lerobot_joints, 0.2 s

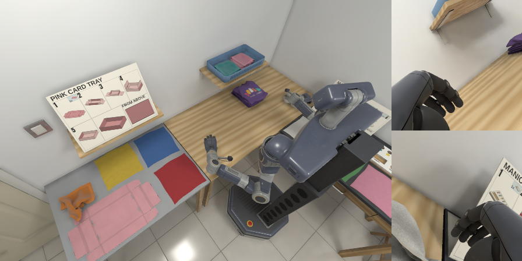R joints 94 36 -87 95 -25 -95 87, 345 -579 102, -3 -41 -91, -10 -91 41, 38, tips 15 20 124, 21 73 125, 4 74 125, -12 74 121, -28 76 110. L joints -35 -13 70 105 80 -71 -64, 423 252 123, 43 -40 -81, -74 36 -57, 35, tips 15 -22 124, 21 -72 126, 4 -72 125, -13 -72 122, -28 -75 109. Torso joints 582. Base. Camera -67 754 1225, 47 -34 -81, -56 -83 2
{"right_j1.pos": 93.5, "right_j2.pos": 36.4, "right_j3.pos": -87.1, "right_j4.pos": 94.6, "right_j5.pos": -24.8, "right_j6.pos": -94.8, "right_j7.pos": 87.1, "right_grip.pos": 40, "right_thumb_x.pos": 15.1, "right_thumb_y.pos": 20.3, "right_thumb_z.pos": 124.4, "right_index_x.pos": 20.6, "right_index_y.pos": 73.5, "right_index_z.pos": 125.2, "right_middle_x.pos": 3.9, "right_middle_y.pos": 73.7, "right_middle_z.pos": 125.3, "right_ring_x.pos": -12.3, "right_ring_y.pos": 73.6, "right_ring_z.pos": 121.5, "right_little_x.pos": -27.8, "right_little_y.pos": 75.6, "right_little_z.pos": 109.6, "left_j1.pos": -35.0, "left_j2.pos": -13.4, "left_j3.pos": 69.8, "left_j4.pos": 104.8, "left_j5.pos": 80.5, "left_j6.pos": -71.1, "left_j7.pos": -64.3, "left_grip.pos": 36, "left_thumb_x.pos": 14.8, "left_thumb_y.pos": -22.1, "left_thumb_z.pos": 124.3, "left_index_x.pos": 21.1, "left_index_y.pos": -71.8, "left_index_z.pos": 125.5, "left_middle_x.pos": 3.8, "left_middle_y.pos": -72.3, "left_middle_z.pos": 125.4, "left_ring_x.pos": -12.9, "left_ring_y.pos": -72.3, "left_ring_z.pos": 122.0, "left_little_x.pos": -27.7, "left_little_y.pos": -74.6, "left_little_z.pos": 109.3, "t1.pos": 582.4, "forward.pos": 0.0, "left.pos": 0.0, "turn_left.pos": 0.0}

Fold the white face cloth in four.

{"right_j1.pos": 97.8, "right_j2.pos": 34.4, "right_j3.pos": -92.5, "right_j4.pos": 93.0, "right_j5.pos": -30.2, "right_j6.pos": -90.7, "right_j7.pos": 90.3, "right_grip.pos": 36, "right_thumb_x.pos": 15.1, "right_thumb_y.pos": 25.3, "right_thumb_z.pos": 123.4, "right_index_x.pos": 20.6, "right_index_y.pos": 71.5, "right_index_z.pos": 125.2, "right_middle_x.pos": 3.9, "right_middle_y.pos": 72.8, "right_middle_z.pos": 125.3, "right_ring_x.pos": -12.0, "right_ring_y.pos": 73.2, "right_ring_z.pos": 121.5, "right_little_x.pos": -27.7, "right_little_y.pos": 76.0, "right_little_z.pos": 109.6, "left_j1.pos": -35.0, "left_j2.pos": -13.3, "left_j3.pos": 69.8, "left_j4.pos": 104.7, "left_j5.pos": 80.4, "left_j6.pos": -71.1, "left_j7.pos": -64.3, "left_grip.pos": 37, "left_thumb_x.pos": 14.9, "left_thumb_y.pos": -22.0, "left_thumb_z.pos": 124.3, "left_index_x.pos": 21.1, "left_index_y.pos": -71.3, "left_index_z.pos": 125.5, "left_middle_x.pos": 3.8, "left_middle_y.pos": -71.5, "left_middle_z.pos": 125.3, "left_ring_x.pos": -12.8, "left_ring_y.pos": -71.6, "left_ring_z.pos": 122.0, "left_little_x.pos": -27.6, "left_little_y.pos": -74.1, "left_little_z.pos": 109.3, "t1.pos": 582.3, "forward.pos": -0.2, "left.pos": 0.0, "turn_left.pos": 0.0}
